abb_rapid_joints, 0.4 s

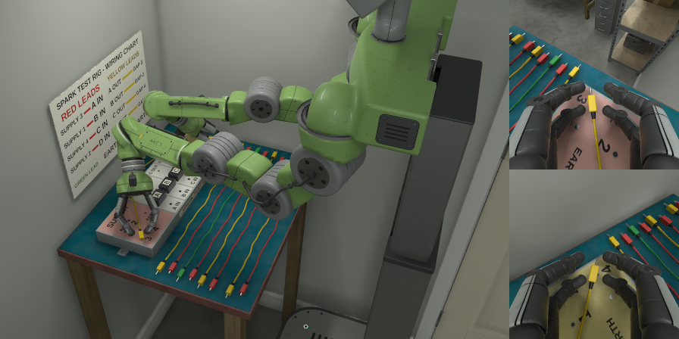R joints -10 32 48 5 28 -152 -81, 545 -248 67, -36 -61 -71, -86 52 0, 23, tips 18 -20 147, 18 19 147, -18 19 147, -18 -19 147. L joints -15 37 43 5 35 -158 -72, 545 203 67, -37 60 -71, 86 52 0, 24, tips 18 20 147, 18 -20 147, -18 -20 147, -18 20 146. Torso joints 703. Base. Camera -69 1014 1092, 27 -72 -64, -93 -36 2
T_ROB_R: MoveAbsJ [-10.5,32.0,48.5,5.4,28.0,-152.2,-81.4], vmax, fine, tool0;
T_ROB_R: g_MoveTo 23.0;
T_ROB_R: Set_thumb [18.4,-19.7,146.7];
T_ROB_R: Set_index [18.4,19.3,146.7];
T_ROB_R: Set_middle [-18.4,19.1,146.7];
T_ROB_R: Set_ring [-18.4,-19.4,146.8];
T_ROB_L: MoveAbsJ [-14.8,36.7,42.7,5.5,35.2,-157.5,-72.4], vmax, fine, tool0;
T_ROB_L: g_MoveTo 23.6;
T_ROB_L: Set_thumb [18.4,19.8,146.7];
T_ROB_L: Set_index [18.4,-19.7,146.5];
T_ROB_L: Set_middle [-18.4,-19.6,146.6];
T_ROB_L: Set_ring [-18.4,20.1,146.3];
Set_torso [703.4];
Set_base [0.0,0.0,0.0];

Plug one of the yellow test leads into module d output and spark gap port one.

T_ROB_R: MoveAbsJ [-10.4,32.4,47.7,5.5,27.8,-151.9,-81.5], vmax, fine, tool0;
T_ROB_R: g_MoveTo 23.1;
T_ROB_R: Set_thumb [18.4,-19.8,146.7];
T_ROB_R: Set_index [18.4,19.4,146.6];
T_ROB_R: Set_middle [-18.4,19.7,146.2];
T_ROB_R: Set_ring [-18.4,-19.4,147.2];
T_ROB_L: MoveAbsJ [-14.7,37.6,41.1,6.2,34.8,-157.1,-72.9], vmax, fine, tool0;
T_ROB_L: g_MoveTo 23.7;
T_ROB_L: Set_thumb [18.4,19.9,146.7];
T_ROB_L: Set_index [18.4,-19.8,146.5];
T_ROB_L: Set_middle [-18.4,-20.6,146.6];
T_ROB_L: Set_ring [-18.4,19.6,146.2];
Set_base [0.1,0.0,0.0];
